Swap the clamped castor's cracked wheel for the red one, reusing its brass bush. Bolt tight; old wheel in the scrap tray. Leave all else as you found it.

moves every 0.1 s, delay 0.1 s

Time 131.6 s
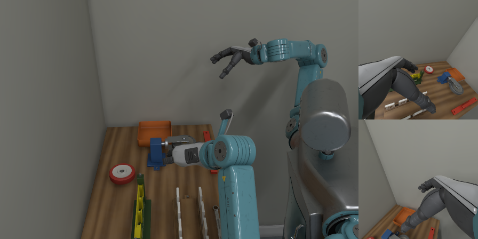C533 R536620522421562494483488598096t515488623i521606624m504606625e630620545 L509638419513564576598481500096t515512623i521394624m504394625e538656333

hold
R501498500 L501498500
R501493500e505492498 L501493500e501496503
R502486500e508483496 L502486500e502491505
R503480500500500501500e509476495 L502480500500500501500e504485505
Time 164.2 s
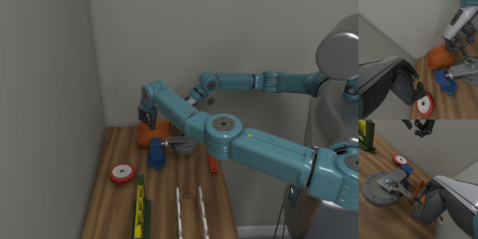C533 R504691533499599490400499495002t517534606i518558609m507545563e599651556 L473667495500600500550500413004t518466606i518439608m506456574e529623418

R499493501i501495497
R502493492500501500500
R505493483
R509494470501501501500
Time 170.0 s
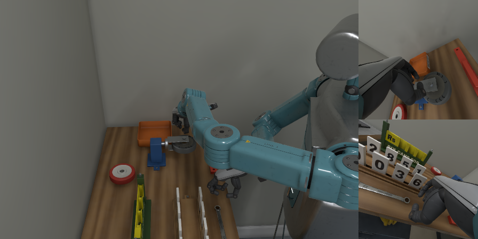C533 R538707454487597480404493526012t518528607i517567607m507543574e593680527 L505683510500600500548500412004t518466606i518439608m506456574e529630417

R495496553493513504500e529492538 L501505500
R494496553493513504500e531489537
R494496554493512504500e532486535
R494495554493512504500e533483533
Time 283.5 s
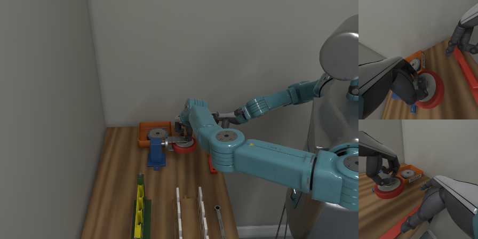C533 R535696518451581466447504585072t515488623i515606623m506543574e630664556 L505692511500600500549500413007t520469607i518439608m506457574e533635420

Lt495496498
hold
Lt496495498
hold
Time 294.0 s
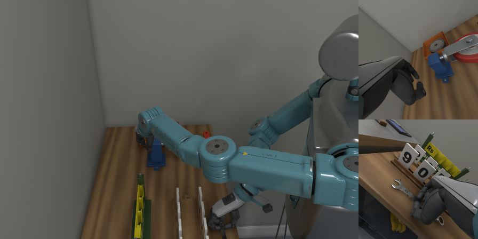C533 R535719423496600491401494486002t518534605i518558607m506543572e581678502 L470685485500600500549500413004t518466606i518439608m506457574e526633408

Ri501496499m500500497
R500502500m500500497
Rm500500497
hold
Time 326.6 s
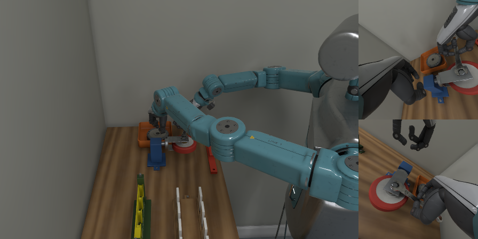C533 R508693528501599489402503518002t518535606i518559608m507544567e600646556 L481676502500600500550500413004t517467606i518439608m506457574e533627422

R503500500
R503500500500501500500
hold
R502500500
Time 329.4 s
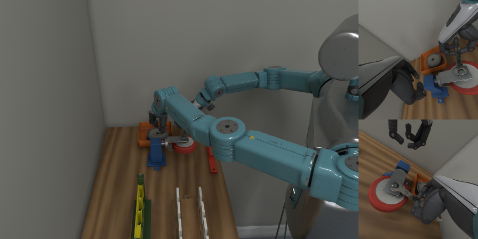C533 R509693528499599489403502525001t518535605i518559609m507544567e601647556 L481676502500600500550500413004t517467606i518439608m506457574e533627422

R501500500500500500500m500500501
R502499500500501500500
R503499500500502500500m500500501
R503500500500502500500
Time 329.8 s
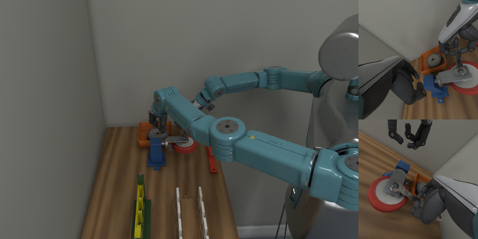C533 R509693528499599489404502526001t518535605i518559609m507544568e601647556 L481676502500600500550500413004t517467606i518439608m506457574e533627422

R503500500500502500500m500500501
hold
hold
hold
R503500500501500501500
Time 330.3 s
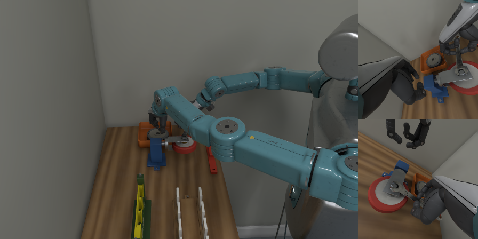C533 R509693528499599489404502528001t518535605i518559609m507544569e601647556 L481676502500600500550500413004t517467606i518439608m506457574e533627422

R503500500501501502500
R503500500501501503500
R503500500501501503500
R503500500501501502500
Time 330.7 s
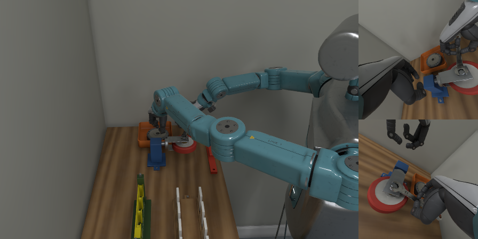C533 R509693528494599490404498529001t518535605i518559609m507544569e602648557 L481676502500600500550500413004t517467606i518439608m506457574e533627422

R503500500501501502500
R503500499501500503500
R503500499501500503500
hold
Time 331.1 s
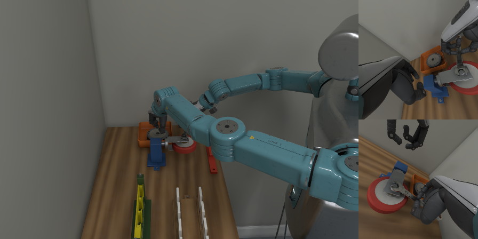C533 R510693528491599491405494530001t518536605i518559610m507544569e604648557 L481676502500600500550500413004t517467606i518439608m506457574e533627422

hold
hold
R503500500500501500500
hold
R503500499500501501500
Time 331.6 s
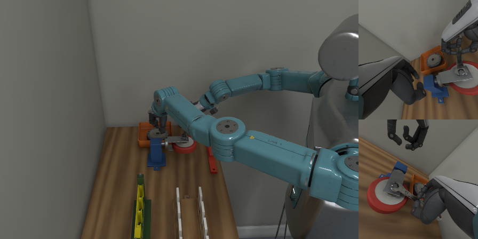C533 R510693528490599491405493531001t518536605i518559610m507544569e604648557 L481676502500600500550500413004t517467606i518439608m506457574e533627422

R503500499500501501500
hold
hold
R503500500501500500500
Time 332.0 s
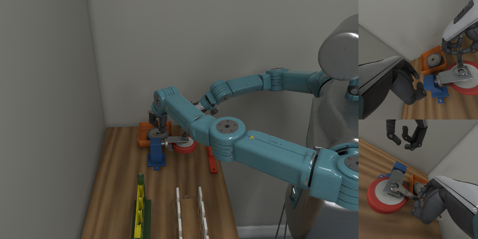C533 R510693527489599491406492533001t518536605i518559610m507544569e604649557 L481676502500600500550500413004t517467606i518439608m506457574e533627422

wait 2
R502500500
hold
R502500500500500500500
R503500499500501500500
R503500499500502501500
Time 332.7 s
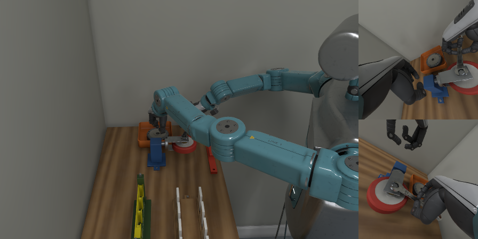C533 R510693527488599492406492533001t518536605i518559610m507544569e604649557 L481676502500600500550500413004t517467606i518439608m506457574e533627422

R503500499
hold
hold
hold
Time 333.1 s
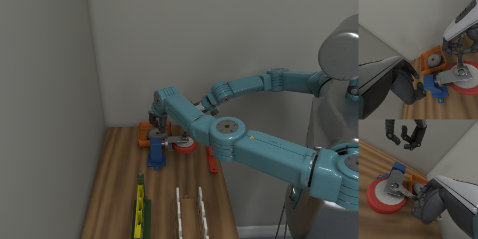C533 R510693527487599492407491535001t518536605i518559610m507544569e605649557 L481676502500600500550500413004t517467606i518439608m506457574e533627422

R503500499501501500500
hold
R504500499500501499500
R503500499500501499500
hold
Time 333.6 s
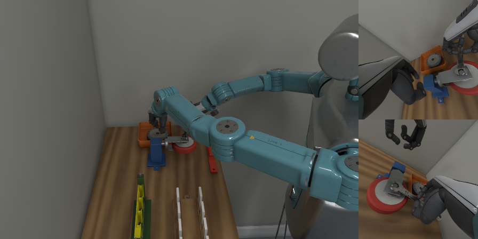C533 R511693527487599493407491536001t518536605i518560610m507544569e604649557 L481676502500600500550500413004t517467606i518439608m506457574e533627422

R503500500500500500500
hold
hold
R503500499500501500500
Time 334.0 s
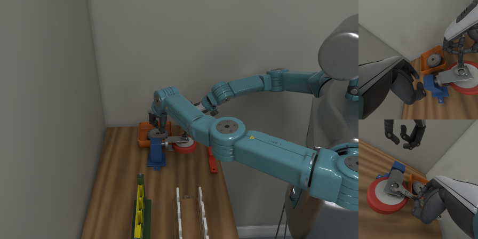C533 R511693527487599493407491537001t518536605i518560610m507544569e605649557 L481676502500600500550500413004t517467606i518439608m506457574e533627422

hold
R504500499501501500500
hold
R504501499500501499500
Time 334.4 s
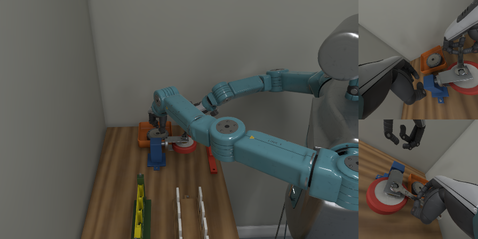C533 R511693527487599493408490538001t518536605i518560610m507544569e604650557 L481676502500600500550500413004t517467606i518439608m506457574e533627422

hold
R503500500
hold
R501500500500500500500
hold
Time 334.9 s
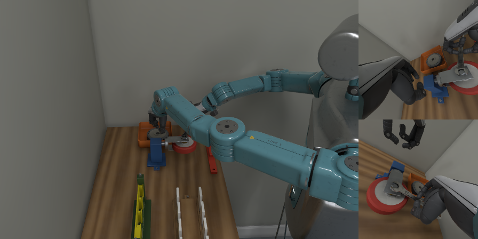C533 R511693527487599493408491539001t518536605i518560610m507544569e604650557 L481676502500600500550500413004t517467606i518439608m506457574e533627422

hold
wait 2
R503500499500501500500
R503500499500502500500
R504500499500502500500
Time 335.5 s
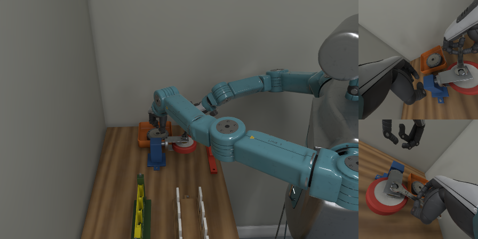C533 R511693527487599493409490540001t518536605i518560610m507544569e604650557 L481676502500600500550500413004t517467606i518439608m506457574e533627422

R504500499500502500500
R504500499
R504500499500501499500
hold
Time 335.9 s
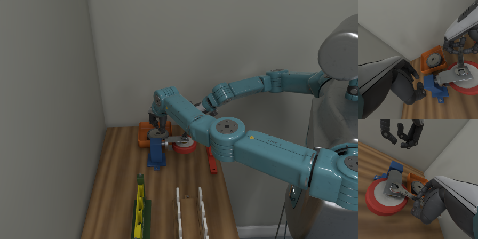C533 R511693527486599493410490543001t518536605i518561610m507544569e604650557 L481676502500600500550500413004t517467606i518439608m506457574e533627422

hold
hold
R501499500500500500500
hold
hold
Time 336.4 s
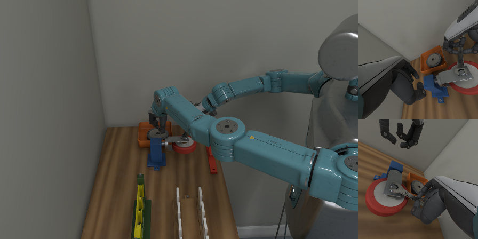C533 R511693527486599493410491543001t518536605i518560610m507544569e604650556 L481676502500600500550500413004t517467606i518439608m506457574e533627422

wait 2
R504500499
R505500499
R505500499500499500500
R505500499
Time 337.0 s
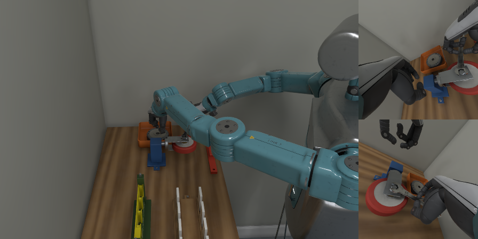C533 R511693527486599493410490543002t518536605i518561610m507544569e604650557 L481676502500600500550500413004t517467606i518439608m506457574e533627422

hold
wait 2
R501499500500500500500
hold
hold
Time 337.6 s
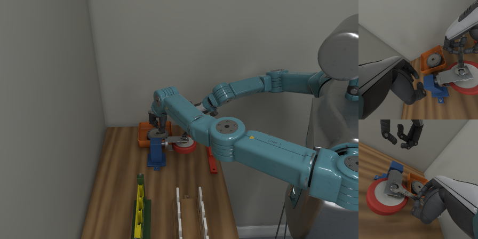C533 R511693527486599493410490543002t518536605i518561610m507544569e604650557 L481676502500600500550500413004t517467606i518439608m506457574e533627422

hold
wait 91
R503500499500501500500
R504500499
R505500499500501500500
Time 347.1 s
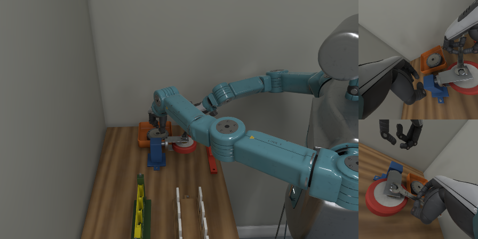C533 R511693527485599493411490544002t518536605i518561610m507544569e604651557 L481676502500600500550500413004t517467606i518439608m506457574e533627422

R505500499500501500500
hold
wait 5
R503500500501498501500
R503500500502496502500
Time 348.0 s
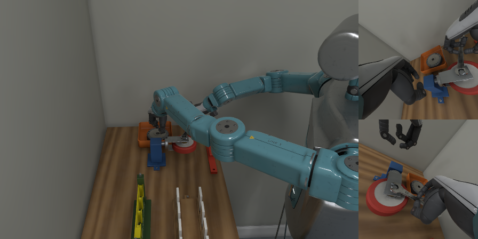C533 R511693527485599493411490544002t518536605i518562611m507544569e605651557 L481676502500600500550500413004t517467606i518439608m506457574e533627422

R502500500502495503500
R501500500502494503500
R501500500501493502500
R501500500500494500500m500500499
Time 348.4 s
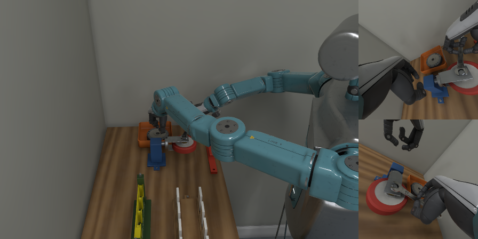C533 R511693527481598494408485537001t518536605i518561610m507544569e607651558 L481676502500600500550500413004t517467606i518439608m506457574e533627422

R501500500500496500500
hold
hold
R501500500500498500500
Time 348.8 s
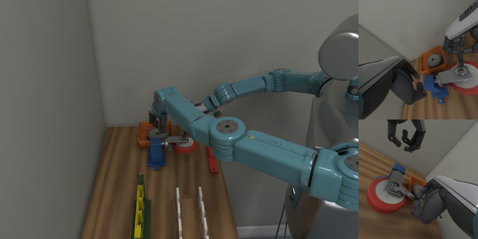C533 R511693527481598493407484533001t518536605i518560610m507544568e607650558 L481676502500600500550500413004t517467606i518439608m506457574e533627422

R500500500500496499500
R500500500500496499500
R499499500500496500500
R499499500500496500500i501495497
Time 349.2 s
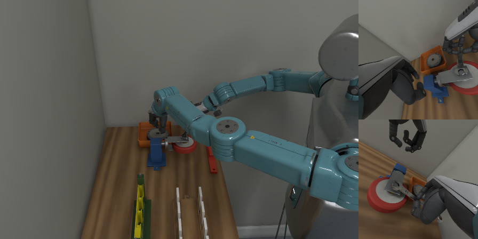C533 R510693528482598492405485529001t518535605i518559609m507544568e607650558 L482676502500600500550500413004t517467606i518439608m506457574e533627422

R499499500500497500500
Rt500502498
Rt500504498i501494497m500500499
hold
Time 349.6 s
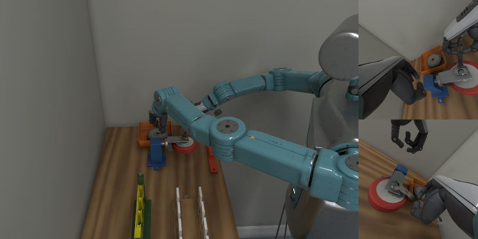C533 R510693528483598492404485526002t518534606i518558609m507544568e607649558 L482676502500600500550500413004t517467606i518439608m506457574e533627422

Rt500506498i501493497m500500497
hold
Rt500507496i501492496m500500497
hold
R500500500500499500500t500506497i501493496m500501498
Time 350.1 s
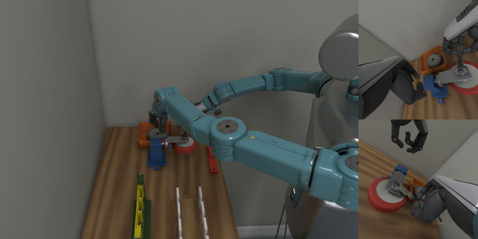C533 R510693528482598492404485526001t518535606i518558609m507544564e607649558 L482676502500600500550500413004t517467606i518439608m506457574e533627422

hold
R500500500500499500500
R500500501t500505497
R500499502i501494497
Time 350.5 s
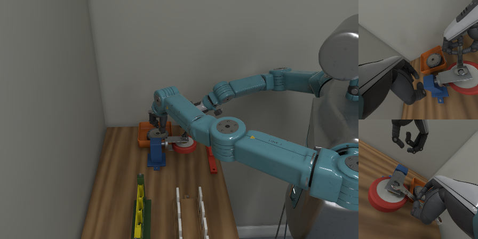C533 R510693528483598491404485524002t518535606i518558609m507545563e608649559 L482676502500600500550500413004t517467606i518439608m506457574e533627422

R500499503
R500500503500499500500
R500500504
R500500504
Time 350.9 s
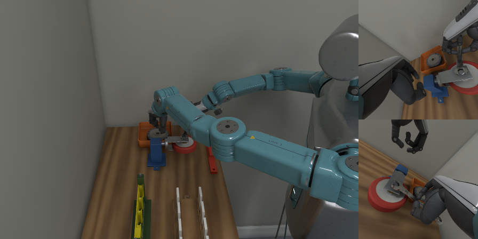C533 R510693528483598491404485523002t518535606i518558609m507545563e608649559 L482676502500600500550500413004t517467606i518439608m506457574e533627422

R500500505
R500500505
R500499505
R500499504500499500500
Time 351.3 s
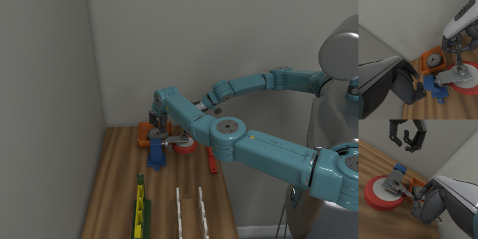C533 R510693530483598491404485523002t518535605i518558609m507545563e608649559 L482676502500600500550500413004t517467606i518439608m506457574e533627422

R500499504
R500499503
R501499503
hold
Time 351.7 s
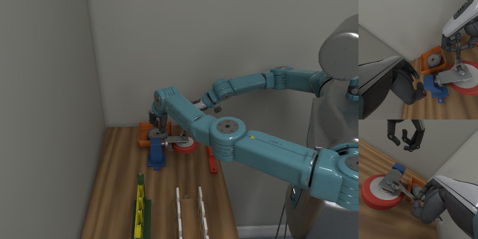C533 R510692532483598491404485522001t518535605i518558609m507545563e609648560 L482676502500600500550500413004t517467606i518439608m506457574e533627422

hold
hold
R503497502
R507494505
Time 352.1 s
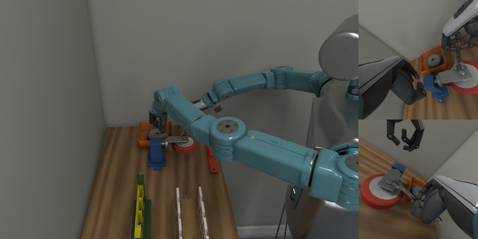C533 R510692532483598491404485522001t518536605i518558610m507545563e610648560 L482676502500600500550500413004t517467606i518439608m506457574e533627422

R510494504
R513496499
R517498494
R520499489500499500500
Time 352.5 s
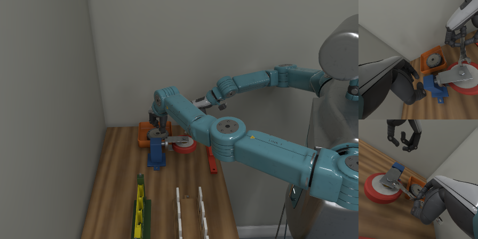C533 R516690532483598491404485522000t518536605i518558610m507545563e614646562 L482676502500600500550500413004t517467606i518439608m506457574e533627422

R523501479501498499500
R524504470501497498500
R520506463500495498500e500503499
R516508461500494498500e494506497
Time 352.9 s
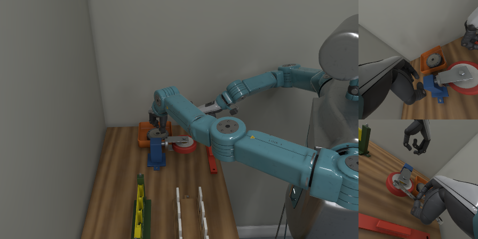C533 R525692520485598491403487518000t518536605i518558610m507545563e617647562 L482676502500600500550500413004t517467606i518439608m506457574e533627422

R511508460501494498500e487510493
R508511458501494498500e483514490
R505512458500493498500
R504513458500493498500
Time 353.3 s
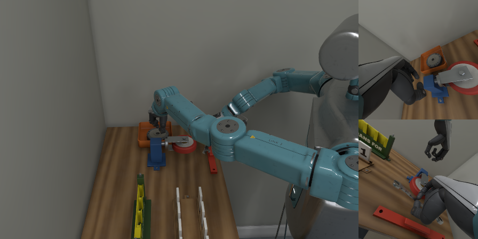C533 R529696503488599491401489509000t518536605i518558610m507545563e611653558 L482676502500600500550500413004t517467606i518439608m506457574e533627422

R504513459501493498500
R504514459501493498500
R504515459501493498500
R504515459500494498500
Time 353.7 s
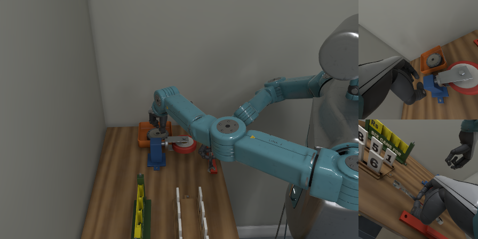C533 R531702485492599491400492498000t518536605i518558610m507545563e602660550 L482676502500600500550500413004t517467606i518439608m506457574e533627422

R505514459500495498500e479515478
R505514459501495499500e480514476
R505513459501496499500e482515473
R505511459500497499500e483516471
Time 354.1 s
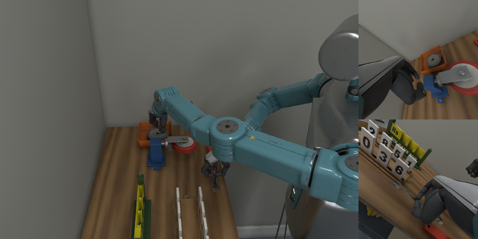C533 R533708467495600492401494491000t518536604i518558610m507545563e593667539 L481676502500600500550500413004t517467606i518439608m506457574e533627422

R506510458e484516469
R505509458e485515466
R504506457e486513464
R504504457e486511462
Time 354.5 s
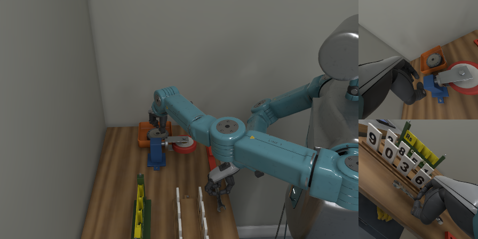C533 R535712449495600492401495490000t518536604i518558610m507545563e586674525 L482676502500600500550500413004t517467606i518439608m506457574e533627422

R503503457e487509462
R502502459e489506463
R501502467
R501503474
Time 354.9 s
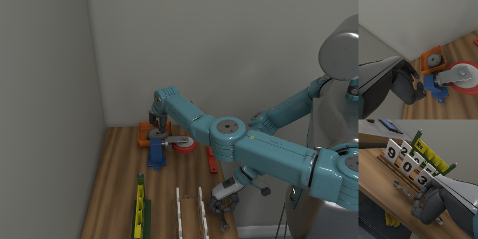C533 R536713432495600492401495490000t518536604i518558610m507545563e582676509 L482676502500600500550500413004t517467606i518439608m506457574e533627422

R500504480
R499505483
R499507487
R499507491
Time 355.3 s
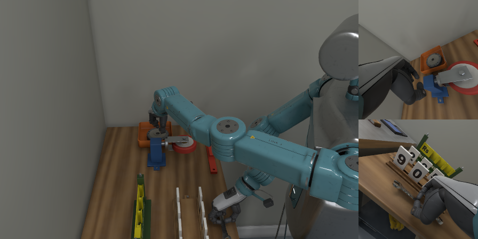C533 R536716424495600492401495490000t518536604i518558610m507545563e581678502 L482676502500600500550500413004t517467606i518439608m506457574e533627422

R499506496
R500505498
R500503500
R500501500
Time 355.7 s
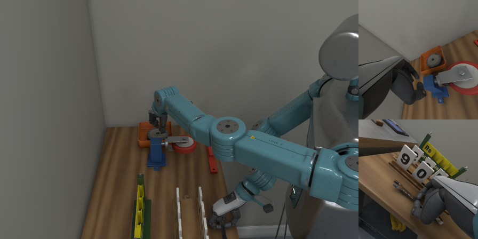C533 R536718423495600492401494490000t518536604i518558609m507545563e582678501 L482676502500600500550500413004t517467606i518439608m506457574e533627422

hold
hold
Rt500502499i501497498
Rt500501500i500500501
Rt500499500i500501500
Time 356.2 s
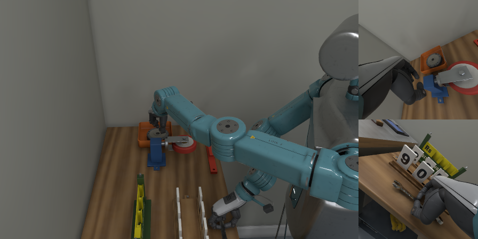C533 R536718423495600492401494490000t518536605i518558609m507545563e582678501 L482676502500600500550500413004t517467606i518439608m506457574e533627422

Rt500498500i500502500
Rt500497501i500503500
Rt500496501i499503500
Rt499493501i499508499m500499504
